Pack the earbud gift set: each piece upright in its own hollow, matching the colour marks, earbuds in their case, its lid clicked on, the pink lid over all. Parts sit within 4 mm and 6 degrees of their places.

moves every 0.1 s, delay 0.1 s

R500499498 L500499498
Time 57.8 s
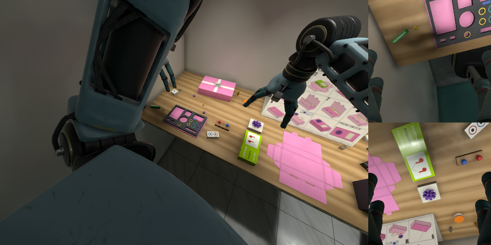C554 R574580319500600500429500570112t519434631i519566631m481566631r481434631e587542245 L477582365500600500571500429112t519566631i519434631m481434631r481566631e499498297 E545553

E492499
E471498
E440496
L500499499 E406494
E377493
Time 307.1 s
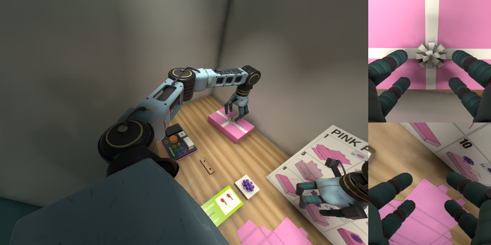C546 R601613269500600500595500468036t519474631i519526631m481526631r481474631e604562192 L570616373500600500441500581048t519532631i519468631m481468631r481532631e499555344 E560546

L498523500
L499519499
L499514499
hold
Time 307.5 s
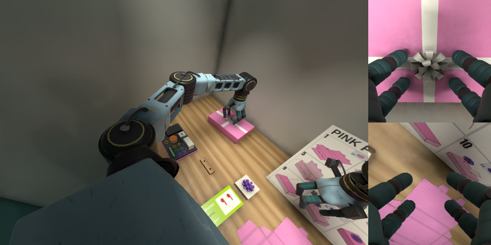C546 R601613269500600500595500468036t519474631i519526631m481526631r481474631e604562192 L570624374500600500441500581048t519532631i519468631m481468631r481532631e499558343 E560546

hold
L499500498
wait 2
Lt500495500i500505500m500505500r500495500
L499500499
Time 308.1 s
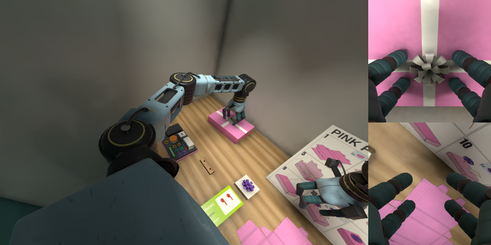C546 R601613269500600500595500468036t519474631i519526631m481526631r481474631e604562192 L570625374500600500441500581048t519532631i519468631m481468631r481532631e499559343 E560546

Lt500495500i500505500m500505500r500495500
Lt500495500i500505500m500506500r500495500
Lt500494500i500505500m500506500r500495500
Lt500494500i500505500m500506500r500495500
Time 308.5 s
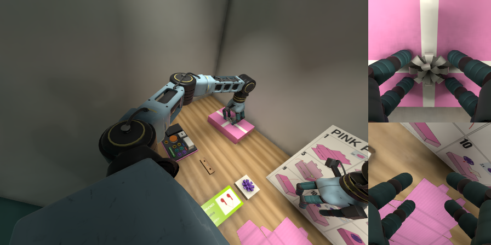C546 R601613269500600500595500468036t519474631i519526631m481526631r481474631e604562192 L570625374500600500441500581037t519526631i519473631m481473631r481527631e499559343 E560546

Lt500494500i500505500m500506500r500494500
Lt500494500i500505500m500506500r500495500
Lt500500499i500501500m500501500r500494500
Lt500494498i500508498m500509497r500492498
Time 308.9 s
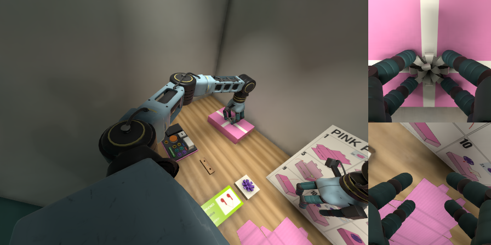C546 R601613269500600500595500468036t519474631i519526631m481526631r481474631e604562192 L570625374500600500441500581028t519521631i519477632m481478632r481521632e500559343 E560546

Lt500486494i500520492m500521491r500481492
Lt500480492i500529487m500530486r500473487
Lt500485495i500523491m500524490r500478491
Lr500479491
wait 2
